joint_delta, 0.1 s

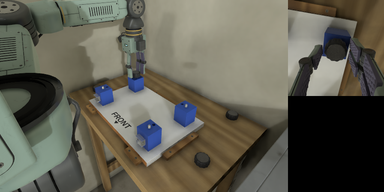R joints -74 110 89 90 70 91 -102, 708 247 104, 0 0 -100, 100 -7 0, 49. Torso joints 593. Base. Camera 214 -207 410, 65 54 -54, 63 -78 -2

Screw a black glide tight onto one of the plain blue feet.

R500499500499501501203500 B500500500
